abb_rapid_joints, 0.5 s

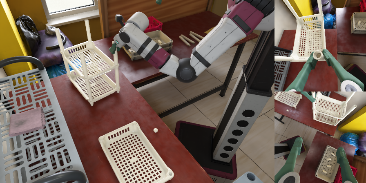R joints 41 33 106 -117 112 -15, 458 -149 395, 29 41 -86, 81 -59 -1, 100. L joints 27 19 95 -147 82 -15, 549 142 267, 57 -31 -77, -47 -88 1, 16. Torso joints 862. Camera 251 887 763, 19 -70 -69, -97 -26 0
T_ROB_R: MoveAbsJ [41.2,33.0,106.3,-117.3,112.3,-14.9], vmax, fine, tool0;
T_ROB_R: g_MoveTo 100.0;
T_ROB_L: MoveAbsJ [27.2,18.6,94.6,-147.0,81.8,-14.7], vmax, fine, tool0;
T_ROB_L: g_MoveTo 15.7;
Set_torso [861.5];

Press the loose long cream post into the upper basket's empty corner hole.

T_ROB_R: MoveAbsJ [41.4,33.0,106.2,-117.4,112.4,-14.9], vmax, fine, tool0;
T_ROB_L: MoveAbsJ [27.5,18.6,94.6,-147.3,82.5,-14.6], vmax, fine, tool0;
T_ROB_L: g_MoveTo 42.1;
